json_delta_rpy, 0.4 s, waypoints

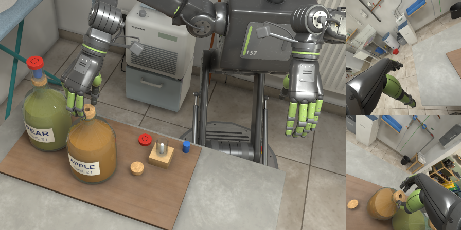R 446 -519 275, 1 -1 -100, 86 -51 2, 34, tips 16 24 125, 25 75 126, 7 72 126, -10 40 66, -21 39 59. L 482 -37 327, 0 0 -100, -100 0 0, 96, tips 15 12 123, 21 -106 124, 4 -106 125, -13 -107 122, -28 -104 102. Camera 1135 -353 1033, -66 5 -75, -1 100 7

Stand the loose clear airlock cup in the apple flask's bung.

{"right": {"position": {"x": 2.7, "y": 11.2, "z": 21.6}, "rotation": {"roll": -0.5, "pitch": 1.0, "yaw": 0.1}, "grip": 0.62, "thumb": {"thumb_x": 1.1, "thumb_y": -14.0, "thumb_z": -0.4}, "index": {"index_x": -0.8, "index_y": 7.5, "index_z": -0.7}, "middle": {"middle_x": -0.4, "middle_y": 10.7, "middle_z": -0.8}, "ring": {"ring_x": -0.1, "ring_y": 0.2, "ring_z": -0.5}, "little": {"little_x": 0.4, "little_y": 0.0, "little_z": -0.7}}, "left": {"position": {"x": 2.0, "y": -1.3, "z": -0.5}}}
